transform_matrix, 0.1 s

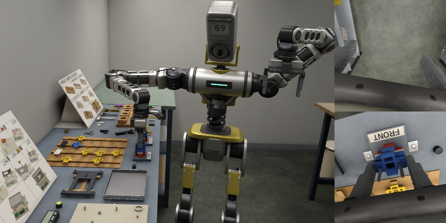R 308 -313 70, 0 0 -100, 98 22 0, 54. L 326 238 351, 0 0 -100, 0 100 0, 110. Base. Camera 1494 40 595, -94 -19 -29, -21 98 4
right matrix: -0.221 0.975 -0.003 0.308 0.975 0.221 -0.001 -0.313 0.000 -0.003 -1.000 0.070; gripper: 0.054
left matrix: -1.000 0.000 0.000 0.326 0.000 1.000 0.000 0.238 0.000 0.000 -1.000 0.351; gripper: 0.110
base: 0.000 0.000 0.000

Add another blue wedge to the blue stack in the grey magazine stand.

right matrix: -0.221 0.975 0.000 0.308 0.975 0.221 0.000 -0.312 0.000 0.000 -1.000 0.064; gripper: 0.044
